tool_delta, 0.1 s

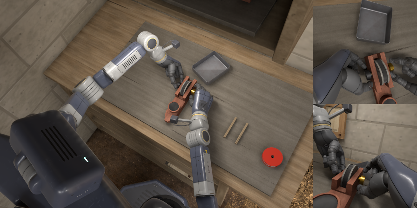R -3 1101 582, -21 66 72, 46 -58 67, 22, tips 15 21 124, 15 73 125, 6 44 72, -10 40 64, -21 39 57. L -66 1107 630, 18 63 -75, -43 -64 -64, 23, tips 15 -21 124, 15 -73 126, 7 -44 73, -10 -41 64, -21 -39 57. Base. Camera 1165, -13 89 43, 99 14 0

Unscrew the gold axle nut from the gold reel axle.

R498500500526500517499t500501500i500500500m500500502r500500502l501500502 L499501500526501517501t500500500i500500500m499500501r500500502l500500502 B500500500
